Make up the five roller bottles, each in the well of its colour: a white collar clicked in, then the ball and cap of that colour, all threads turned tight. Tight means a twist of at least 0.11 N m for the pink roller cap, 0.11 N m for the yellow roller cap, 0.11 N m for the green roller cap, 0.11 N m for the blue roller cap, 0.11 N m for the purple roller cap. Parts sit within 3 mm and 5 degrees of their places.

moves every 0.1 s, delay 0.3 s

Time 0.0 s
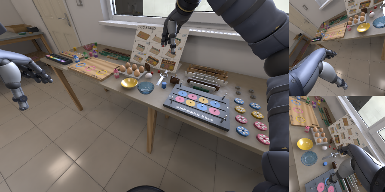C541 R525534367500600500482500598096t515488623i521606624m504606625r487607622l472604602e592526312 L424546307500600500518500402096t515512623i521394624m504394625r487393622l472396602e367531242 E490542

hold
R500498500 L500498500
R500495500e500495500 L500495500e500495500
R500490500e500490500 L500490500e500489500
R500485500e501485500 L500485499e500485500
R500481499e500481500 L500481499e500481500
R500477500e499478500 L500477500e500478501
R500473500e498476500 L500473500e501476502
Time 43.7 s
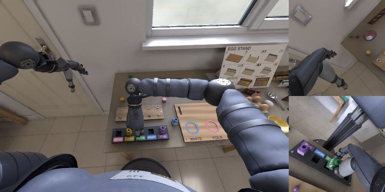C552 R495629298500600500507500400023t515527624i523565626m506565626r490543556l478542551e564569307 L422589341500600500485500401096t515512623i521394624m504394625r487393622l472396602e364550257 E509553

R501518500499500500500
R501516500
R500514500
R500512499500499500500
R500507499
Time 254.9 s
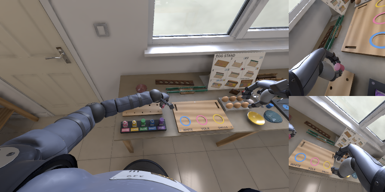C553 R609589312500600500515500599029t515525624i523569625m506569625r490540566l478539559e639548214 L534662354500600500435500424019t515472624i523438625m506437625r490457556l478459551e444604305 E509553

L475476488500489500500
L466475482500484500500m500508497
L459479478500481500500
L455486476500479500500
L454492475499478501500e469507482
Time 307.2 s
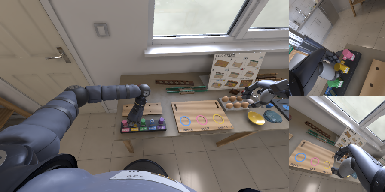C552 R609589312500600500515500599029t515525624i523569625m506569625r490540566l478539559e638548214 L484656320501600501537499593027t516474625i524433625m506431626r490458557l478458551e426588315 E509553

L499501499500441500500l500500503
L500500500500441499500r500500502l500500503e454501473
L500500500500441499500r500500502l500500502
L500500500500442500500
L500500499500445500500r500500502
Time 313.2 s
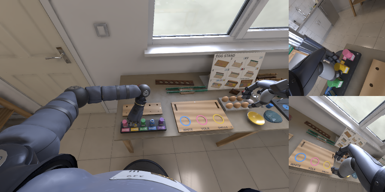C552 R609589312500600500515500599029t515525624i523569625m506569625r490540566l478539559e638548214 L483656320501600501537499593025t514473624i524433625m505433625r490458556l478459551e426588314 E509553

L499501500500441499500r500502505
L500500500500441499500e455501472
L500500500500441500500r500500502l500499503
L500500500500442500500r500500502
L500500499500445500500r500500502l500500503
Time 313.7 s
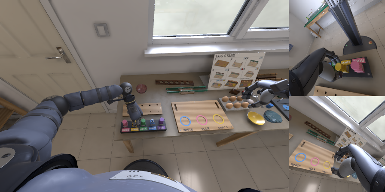C552 R609589312500600500515500599029t515525624i523569625m506569625r490540566l478539559e639548214 L484656320500600501435499576033t515477624i524429625m506429625r490460561l478461555e405591303 E509553

L501500499501448499500r500500502e476512464
L502500499501450499500r500500502e488532453
L500500499501450500500r500500502l501500501e499540449
L499500500501449500500l501501501
L500501501501447500500e519539458
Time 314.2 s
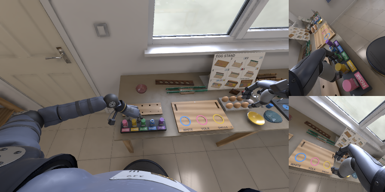C552 R609589312500600500515500599029t515525624i523569625m506569625r490540566l478539559e639548214 L484656320499600500401499484033t515477624i524429625m506429625r490460564l478460559e390597283 E509553

L500500501501444501500
L500500501500442501500
L500500501501441501500
L500501500501441502500
L500501499500448502500e563525482
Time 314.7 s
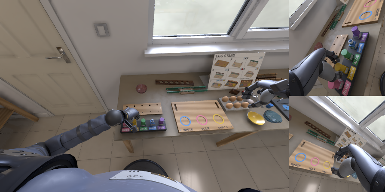C552 R610589312500600500515500599029t515525624i523569625m506569625r490540566l478539559e639548214 L484656320500600498462498408033t515477624i524429625m506429625r490460566l479461560e404619261 E509553

L500501498500470501500
hold
L499501500500499501500
L500500500
Lt500495500i500505500m500505500
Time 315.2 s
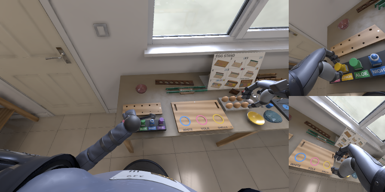C552 R609590312500600500515500599029t515525624i523569625m506569625r490540566l478539559e638548214 L483657320500600499531499405033t515477624i524429625m506429625r490460566l479461560e426630252 E509553

hold
Lt500495500i500505500m500505500
Lt500495500i500505500m500505500
Lt499500500i500505500m500506500
Lt500499500i500501500m500501500
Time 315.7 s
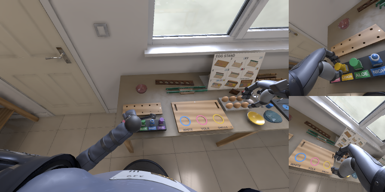C552 R609590312500600500515500599029t515525624i523569625m506569625r490540566l478539559e638548214 L483657320499600499531499405024t515473625i524434625m506434626r490460566l479461560e427630252 E509553

Lt501489497i499504499m500504498r500500499l500499499
Lt502480494i499506498m500506497r500500497l500500497
L500500500500507500500t502476492i499510496m499510495l501500497
L500500500500529500500t502478493r500500497l501500497
L500500500500550500500i498511496m499512495r500500497l501499497e440477518
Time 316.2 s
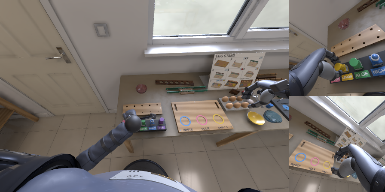C552 R609589312500600500515500599029t515525624i523569625m506569625r490540566l478539559e639548214 L484657320499600499531499405021t515472624i524436626m507435626r490460565l479461559e427630252 E509553

L499500500500558499500m500511496
L499500500500559499500t501478493i498510497r500500497l500500498
L500500500500559499500t500478493r500500497l500500498
L500500500499558499500
L500500501499553499500r499499498l500499498
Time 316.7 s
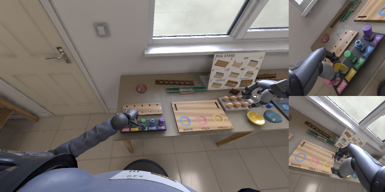C552 R610589312500600500515500599029t515525624i523569625m506569625r490540566l478539559e639548215 L484657320498600500449498414019t517471624i524437625m506436625r491460560l479460555e401616263 E509553

L499500501500548499500
L500500500500549498500e501471540
L500500500499552499500r500499499l500499499e511474544
L499500502499554500500
L501500501499557499500
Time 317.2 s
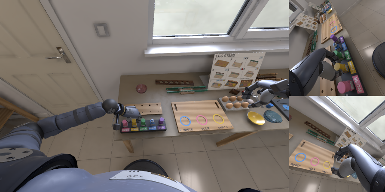C552 R610589312500600500515500599029t515525624i523569625m506569625r490540566l478539559e639548215 L484657320498600501400498496019t516471624i524437625m506436625r490459557l479459552e391597285 E509553

L501500500499559499500t499478493r500498499
L501500500500560499500
L501500500500560500500e545495531
L500500500500559501500
L500500500500559501500
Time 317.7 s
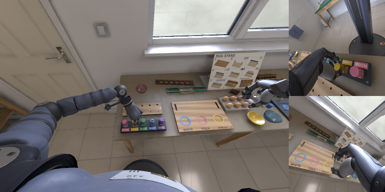C552 R609589312500600500515500599029t515525624i523569625m506569625r490540566l478539559e639548214 L484657320501600502448499585019t516471624i524437625m506436625r490457556l478459551e408594303 E509553

L501500500499560500500e540488521
L501500500499547501500e530482519
L500500500500523501500
Lt500482494i498508498m500510496
Lt499485496i499507499m500508497
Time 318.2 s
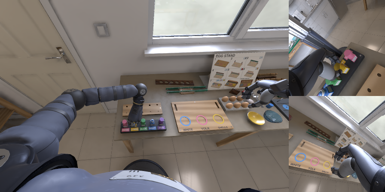C552 R609589312500600500515500599029t515525624i523569625m506569625r490540566l478539559e639548215 L484657320502600500547499588019t516471624i524437625m506436625r490457556l478459551e428588315 E509553

hold
Lt499492498i499504499m500504498
L501499500t500499500i500500499m500501500
L501498500t500501500i500498499m500499500
L500498500t500502500i500497500m500497500
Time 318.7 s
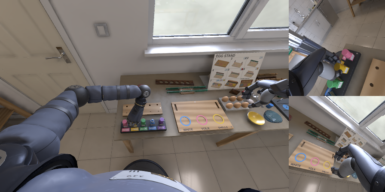C552 R609589312500600500515500599029t515525624i523569625m506569625r490540566l478539559e639548214 L484657320501600500551499586020t515471625i524437626m506435626r490457556l478459551e429587316 E509553

L499498500500487500500t500503500i500496500m500496500
L499498500500463500500t500505499i500495500m500495499r500501502l500501501
L499499499500447500500r500503503l500501504e466505486
L499500500500442500500t500502500i499497500r500502506l500501503
L499500500500441500500r500501504l501501505
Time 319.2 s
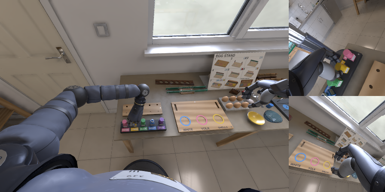C552 R609589312500600500515500599029t515525624i523569625m506569625r490540566l478539559e638548214 L483656320501600501528499596029t515475625i524432625m506431626r490457556l478459551e425588314 E509553

L500500500500441500500r500500503l501501504
L500500500500441500500r500500502l501501504e456499472
L500500500500441500500r500500502
L500500500501444499500r500500502
L500500499501448499500r500500502l500500501e471504468
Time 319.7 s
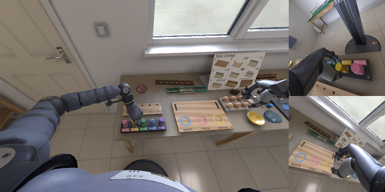C552 R609589312500600500515500599029t515525624i523569625m506569625r490540566l478539559e639548214 L484656320499600501427498568033t515477625i523429625m506429625r490460562l479461558e403590302 E509553

L501500499500450499500r500500502e482520461
L501500499500451499500e493536452
L500500500501451500500e502539452
L499500500501449501500
L500500501501446501500
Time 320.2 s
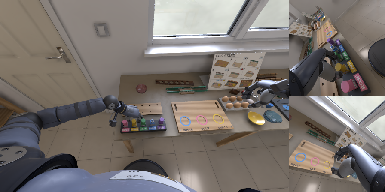C552 R610589312500600500515500599029t515525624i523569625m506569625r490540566l478539559e639548214 L484656320499600499403499476033t515477625i523429625m506429625r490460565l479461560e390598282 E509553

L500501501501443501500
L500500501501441501500
L500500500501441501500
L500501500500441501500
L500501499500456502500
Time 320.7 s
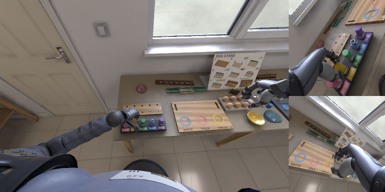C552 R610589312500600500515500599029t515525624i523569625m506569625r490540566l478539559e639548214 L484657320499600498470498405033t515477625i523429625m506429625r490460566l479461560e405620261 E509553

L501501498500480502500
hold
L499500500
Lt500498499
Lt500494499i500504500m500504500
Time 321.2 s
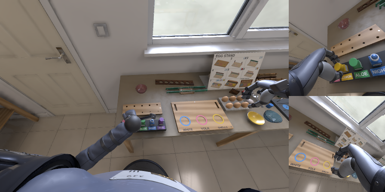C552 R609589312500600500515500599029t515525624i523569625m506569625r490540566l478539559e638548214 L483657320500600499532499405033t515477625i523429625m506429625r490460566l479461560e426629253 E509553

Lt500495500
Li500504500m500504500
Lt500497500i500504500m500504500
Lt500496500i500504500m500504500
Lt499500500i500504500m500504500
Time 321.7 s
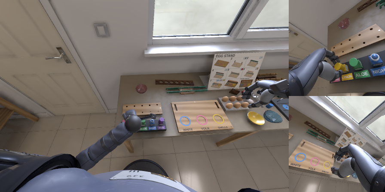C552 R609589312500600500515500599029t515525624i523569625m506569625r490540566l478539559e638548214 L483657320499600498531499405025t515472624i523433625m506432625r490460566l479461560e426629253 E509553

Lt500494498i500502499m500502499
Lt501482494i499507497m500506497r500500498l500500498
Lt503471489i498512496m500511495r500500497
Lt503470488i498514495m499513494l501500497
L500500500500515500500t503472489m499514494r500500497
